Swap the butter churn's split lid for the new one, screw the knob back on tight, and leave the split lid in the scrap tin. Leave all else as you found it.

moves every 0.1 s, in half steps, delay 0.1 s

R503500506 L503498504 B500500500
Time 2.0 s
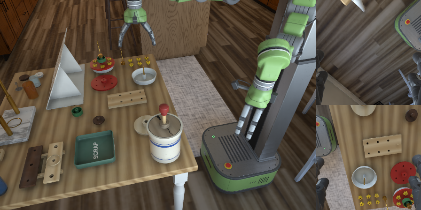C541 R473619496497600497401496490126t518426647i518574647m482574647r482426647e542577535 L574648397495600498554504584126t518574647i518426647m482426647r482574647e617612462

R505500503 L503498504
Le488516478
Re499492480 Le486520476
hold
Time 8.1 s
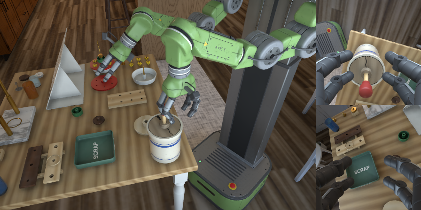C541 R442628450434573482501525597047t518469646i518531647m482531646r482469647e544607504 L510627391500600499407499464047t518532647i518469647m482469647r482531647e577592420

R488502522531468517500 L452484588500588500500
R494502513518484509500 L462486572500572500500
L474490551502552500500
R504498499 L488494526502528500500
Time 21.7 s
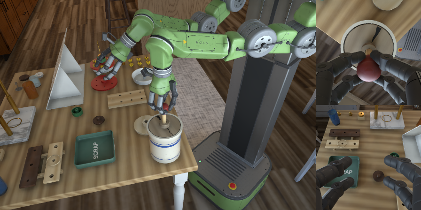C541 R439629455429567481475500597047t518469646i518531647m482531646r482469647e547608507 L500644413500600500556500583006t521510644i518488644m482489644r482513644e575588430

L506506499500390500500e502502500
L504506501500430500500
L504506501500472500500
hold
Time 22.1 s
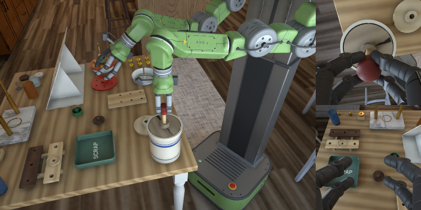C541 R439629455429567481475500597047t518469646i518531647m482531646r482469647e547607507 L500644413500600500499500600006t521510644i518488644m482489644r482513644e576587430

L504506499
L504504499
L504496497
L501488496500506500500
L500488498500544500500
L502492500500588500500
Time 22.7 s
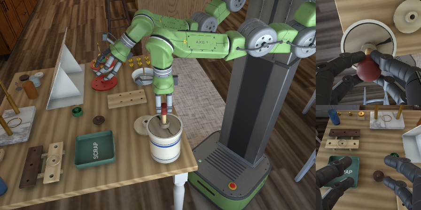C541 R439629455429568481475500597047t518469646i518531647m482531646r482469647e547607507 L500643412500600500500500600006t521510644i518488644m482489644r482513644e575587429

L502496502500608500500
L502498502500612500500
L502498502500614500500
L502498502500614502500
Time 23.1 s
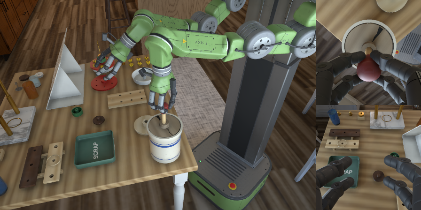C541 R439629455429568481475500597047t518469646i518531647m482531646r482469647e547607507 L500642412500600500565500576006t521510644i518488644m482489644r482513644e575589429

L502500502500614500500
L502500502500614500500
L502498502500614500500
L504498501500612500500
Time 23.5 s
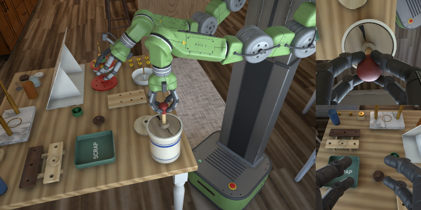C541 R439629455429568481475500597047t518469646i518531647m482531646r482469647e547607507 L500642413500600500600500503006t521510644i518488644m482489644r482513644e574593429

L504498501500612500500
L504498501500614500500
L504498501500614500500
L504498501500614500500
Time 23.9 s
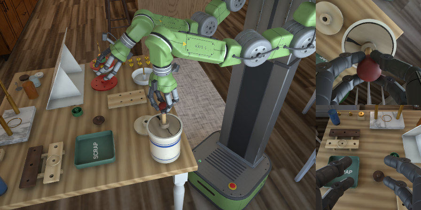C541 R439629455429568481475500597047t518469646i518531647m482531646r482469647e547607507 L500642413500600500570500428006t521510644i518488644m482489644r482513644e574596429

L504498501500612500500
L504498499500612500500
L504498499500614500500
L504498499500614500500
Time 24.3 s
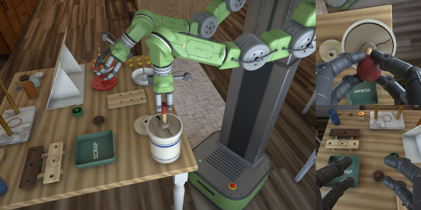C541 R439629455429568481475500597047t518469646i518531647m482531646r482469647e547607507 L500642413500600500495500400006t521510644i518488644m482489644r482513644e573600429

L504498499500614500500e498506498
L504498499500612500500
L504498499500612500500e498502498
L504498499500614500500e500498498
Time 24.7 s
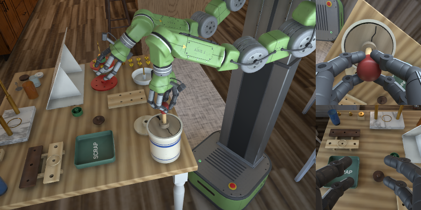C541 R439629455429567481475500597047t518469646i518531647m482531646r482469647e547607507 L500642413500600500423500437006t521510644i518488644m482489644r482513644e573602429

Re498506498 L504498497500614502500e500498500
L504500497500606502500
L504508499500568500500
L504514501500518500500
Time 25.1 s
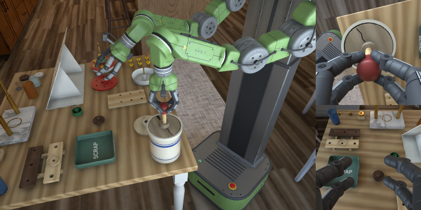C541 R439629455429568481475500597047t518469646i518531647m482531646r482469647e547608507 L501642412500600500401500512006t521510644i518488644m482489644r482513644e573602429

L504512501500458500500
L504506501500412500500
L504506501500390500500
L504506501500384500500
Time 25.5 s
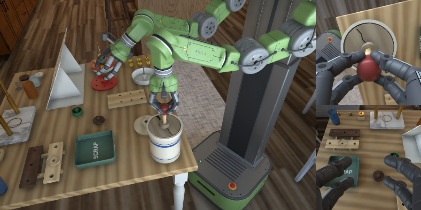C541 R439629455429568481475500597047t518469646i518531647m482531646r482469647e547608507 L501644412500600500400500503006t521510644i518488644m482489644r482513644e573602429

L504506501500384498500
L505506503500384498500e502488502
L503506504500384500500
L502506502502384500500
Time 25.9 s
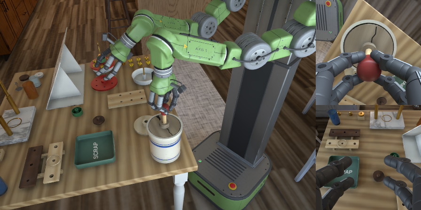C541 R439629455429568481475500597047t518469646i518531647m482531646r482469647e547608507 L500644413500600500438499422006t521510644i518488644m482489644r482513644e574598429

L504506501502384500500
L502506502500382500500
L502506502500384500500
L502506502502384500500
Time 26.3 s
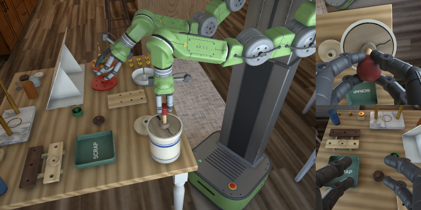C541 R439629455429567481475500597047t518469646i518531647m482531646r482469647e547608507 L500643413499600500516500401006t521510644i518488644m482489644r482513644e575594430

L502506502502384500500
L502506502502384500500e500490500
L502506500500384500500
L502506500500384500500
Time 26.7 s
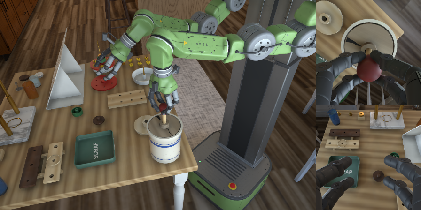C541 R439629455429567481475500597047t518469646i518531647m482531646r482469647e547608507 L500643413499600500577500436006t521510644i518488644m482489644r482513644e575590430

L502506502502384500500e500488498
L504506499502384500500e500498498
L504506499502384500500
L504506499500384500500e500500500
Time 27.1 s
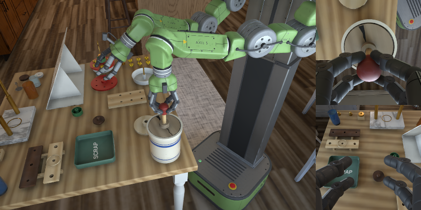C541 R439629455429567481475500597047t518469646i518531647m482531646r482469647e547608507 L500643412500600500597500524006t521510644i518488644m482489644r482513644e575588429

L504506499500384500500e500504500
Re498500498 L504506499500384500500e500510500
L506506499500382500500
L506506499500390500500
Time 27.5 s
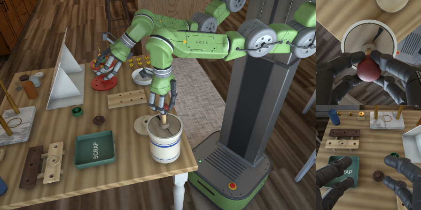C541 R439629455429567481475500597047t518469646i518531647m482531646r482469647e546608507 L500643412500600500557500582006t521510644i518488644m482489644r482513644e575587429

L504506499500430500500
L504506499500472500500
hold
hold
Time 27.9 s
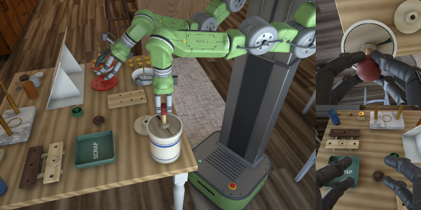C541 R439629455429567481475500597047t518469646i518531647m482531646r482469647e546608507 L500643412500600500498500600006t521510644i518488644m482489644r482513644e576585429

L504496499
Re500498500 L504488499500506500500e498506498
Re500496500 L502488500500544500500e496516499
L502492502500586500500
L502496502500608500500
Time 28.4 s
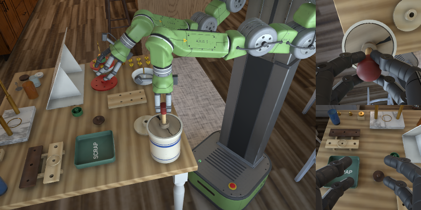C541 R439629455429568481475500597047t518469646i518531647m482531646r482469647e547608507 L500642412500600500511500599006t521510644i518488644m482489644r482513644e575587429

L502498502500612500500
L502498502500614500500
L500498502500612500500
L502498502500612500500
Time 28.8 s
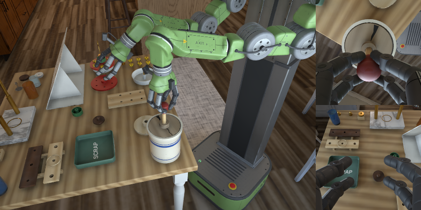C541 R439629455429568481475500597047t518469646i518531647m482531646r482469647e547607507 L500642412500600500579500561006t521510644i518488644m482489644r482513644e575590429

L502498502500614500500
L502498502500614500500
L504498501500614500500
L504498501500612500500
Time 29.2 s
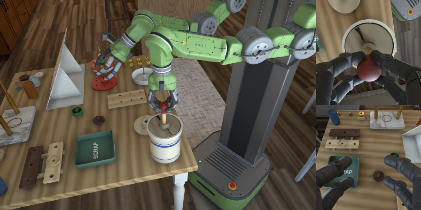C541 R439629455429568481475500597047t518469646i518531647m482531646r482469647e547607507 L500642413500600500600500494006t521510644i518488644m482489644r482513644e574594429

L504498501500612500500
L504498501500612500500
L504500501500614500500
L504500501500612500500
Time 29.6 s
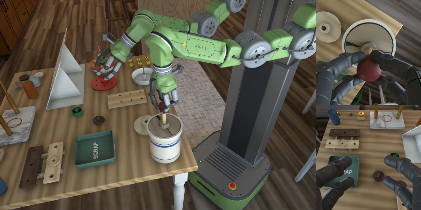C541 R439629455429568481475500597047t518469646i518531647m482531646r482469647e547607507 L500642413500600500555500416006t521510644i518488644m482489644r482513644e574597429

L504498499500612500500
L504498499500612500500
L504498499500614500500e500504498
Re498504498 L506498499500612500500e500496500
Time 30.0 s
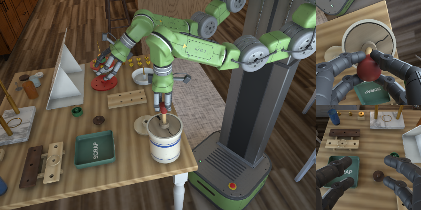C541 R439629455429568481475500597047t518469646i518531647m482531646r482469647e547607507 L500642413500600500486500401006t521510644i518488644m482489644r482513645e573601429

L504498499500612500500
L504500499500614500500e500504498
L502496500500614500500
L504498499500612500500e498502500
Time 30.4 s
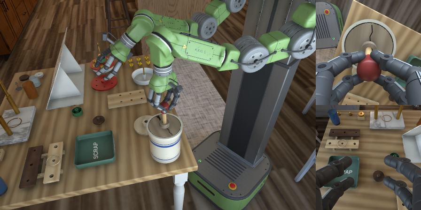C541 R439629455429567481475500597047t518469646i518531647m482531646r482469647e547608507 L500642413500600500418500443006t521510644i518488644m482489644r482513645e573601429

L504500499500606502500e500504500
L504508499500568502500
L506516499498518500500
L506512501500458500500
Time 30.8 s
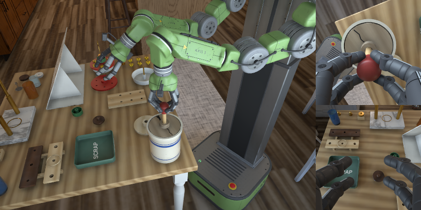C541 R439629455429568481475500597047t518469646i518531647m482531646r482469647e547607507 L501643413500600500402500519006t521510644i518488644m482489644r482513645e573602429

L504506501500412500500
L502506502500390500500
L502506502500386500500
L502506502502384500500
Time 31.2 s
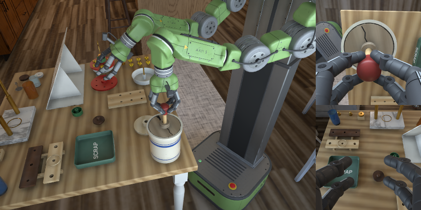C541 R439629455429567481475500597047t518469646i518531647m482531646r482469647e547607507 L501643413499600500405499470006t521510644i518488644m482489644r482513644e574600429

L502506502502384500500
L502506502500384498500
L503506504500384498500
L502506502502384500500
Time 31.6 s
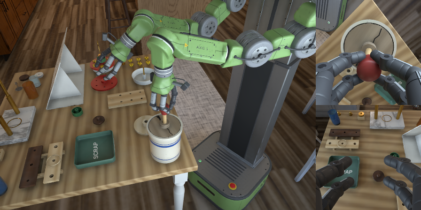C541 R439629455429567481475500597047t518469646i518531647m482531646r482469647e547607507 L501643413500600500457500410006t521510644i518488644m482489644r482513644e575596429

L502506502502384500500
L502506502500384500500
L500506502500384500500
L502506502502384500500e498492498
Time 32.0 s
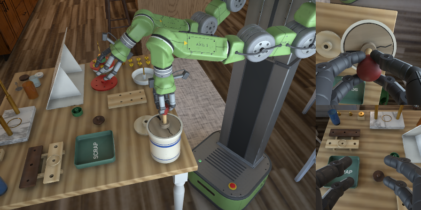C541 R439629455429567481475500597047t518469646i518531647m482531646r482469647e547607507 L500643413500600500537500407006t521510644i518488644m482489644r482513644e575591430

L502506500502384500500
L502506500500386500500
Re498498500 L502506500500384500500e498496500
L502506502502384500500
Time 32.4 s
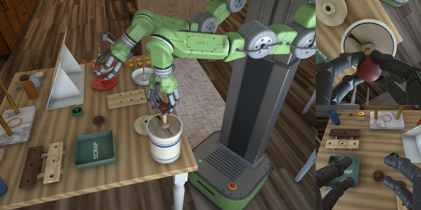C541 R439629455429567481475500597047t518469646i518531647m482531646r482469647e547608507 L500643413500600500589500455006t521510644i518488644m482489644r482513644e575588430

L502506500502384500500
L502506500500384500500
L502506500500386500500
L504506499500384500500
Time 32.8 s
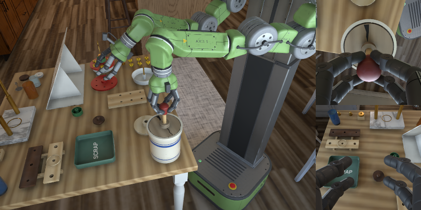C541 R439629455429567481475500597047t518469646i518531647m482531646r482469647e547608507 L500643412500600500590500545006t521510644i518488644m482489644r482513644e575585430

L504506499500384500500
L504506499500384500500
L504506499500392500500
L504506499500430500500
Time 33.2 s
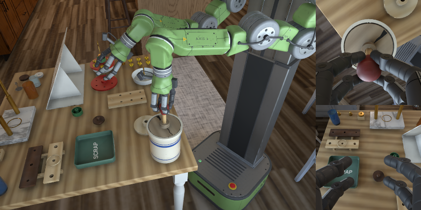C541 R439629455429567481475500597047t518469646i518531647m482531646r482469647e547608507 L500643412500600500528500596006t521510644i518488644m482489644r482513644e576581429

L504506499500472500500
hold
hold
L502496502
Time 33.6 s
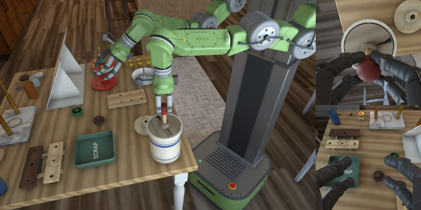C541 R439629455429567481475500597047t518469646i518531647m482531646r482469647e547608507 L500643412500600500498500600006t521510644i518488644m482489644r482513644e576581429

Re500498500 L502488502500506500500e498512500
L500488500500544502500
L502494500500586502500
L502496502500608500500
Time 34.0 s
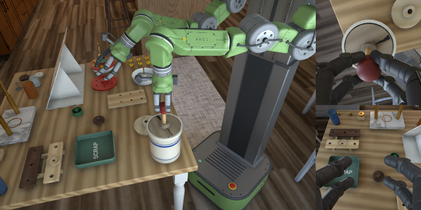C541 R439629455429568481475500597047t518469646i518531647m482531646r482469647e547607507 L500642412500600500511500599006t521510644i518488644m482489644r482513644e576583429

L502496502500610500500
L500498502500612500500
L502498502500612500500
L502498502500612500500
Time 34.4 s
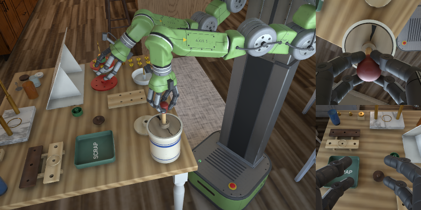C541 R439629455429567481475500597047t518469646i518531647m482531646r482469647e547607507 L500642413500600500584500554006t521510644i518488644m482489644r482513645e575586429

L502498502500612500500
L502498502500612500500
L504498501500612500500
L505498503500612500500
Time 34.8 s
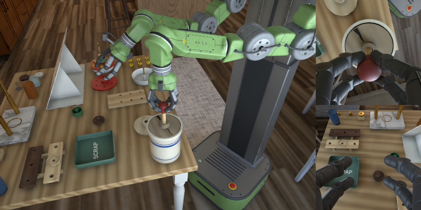C541 R439629455429568481475500597047t518469646i518531647m482531646r482469647e547607507 L500641413500600500597500475006t521510644i518488644m482489644r482513644e575590430

L504500501500612500500
L504500501500612500500
L504498501500610500500
L504498501500612500500
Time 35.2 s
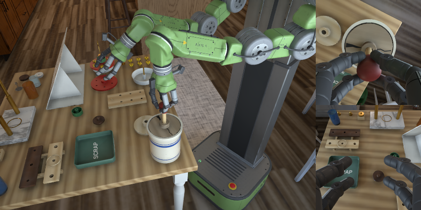C541 R439629455429568481475500597047t518469646i518531647m482531646r482469647e547607507 L500642413500600500548500412006t521510644i518488644m482489644r482513645e574594430

L504498499500612500500
L504498499500612500500
L504498499500612500500
L504498499500612500500
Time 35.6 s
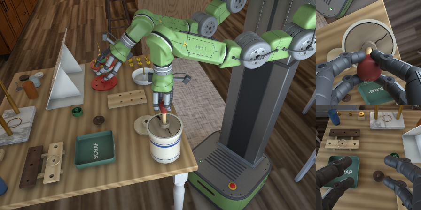C541 R439629455429568481475500597047t518469646i518531647m482531646r482469647e547607507 L500641413500600500469500405006t521510644i518488644m482489644r482513645e574598429

L504498499500612500500
L504498499500612500500
L504498499500612500500e498504498
L504498497500610500500e500496498
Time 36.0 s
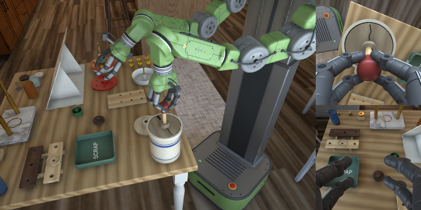C541 R439629455429568481475500597047t518469646i518531647m482531646r482469647e547607507 L500641413500600500414500449006t521510644i518488644m482489644r482513645e573601429

L504500497500604500500
L504510499500566500500
L504516501500518502500
L504512501500458502500
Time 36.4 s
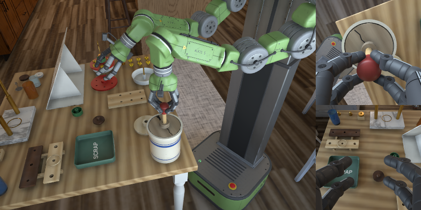C541 R439629455429568481475500597047t518469646i518531647m482531646r482469647e547607507 L501643413500600500401500516006t521510644i518488644m482489644r482513644e573602429

L506506501500414500500
L505506503500390498500
L503506504500386500500
L500506502500386500500
